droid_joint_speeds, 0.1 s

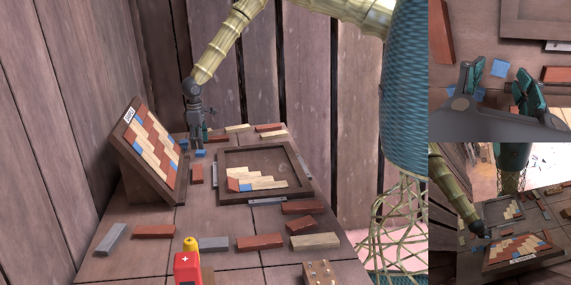R joints 116 25 26 89 -53 -44 34, 816 -252 63, -1 0 -100, 0 100 0, 64. Torso joints 661. Base. Camera 408 970 642, 25 -87 -42, -97 -23 -10

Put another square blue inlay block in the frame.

[-0.13, -0.05, -0.04, -0.04, -0.03, 0.12, 0.03, 0.54, -0.003, 0.000, 0.000, 0.00]
